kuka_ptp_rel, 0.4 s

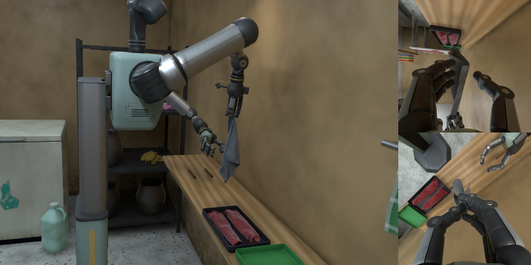R joints 122 5 -105 91 -69 32 125, 493 76 434, 0 13 -99, 57 81 11, 0, tips 0 -6 144, 23 -3 144, 0 9 149, -23 0 144. L joints 71 70 -110 93 -10 47 -43, 497 237 210, 14 -91 -39, 99 15 0, 33, tips 0 26 145, 23 -25 146, 0 -25 147, -23 -26 146. Torso joints 931. Base. Camera -122 -1311 691, 31 92 -23, 95 -30 6

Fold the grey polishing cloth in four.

L: PTP_REL {A1 -3.68, A2 1.45, A3 2.35, A4 7.98, A5 5.35, A6 -11.74, A7 4.53}
L: GRIP(30.6)
L: SET_thumb({thumb_x 0.0, thumb_y -1.5, thumb_z -0.4})
L: SET_index({index_x 0.0, index_y 1.2, index_z -0.1})
L: SET_ring({ring_x 0.0, ring_y 1.0, ring_z 0.0})
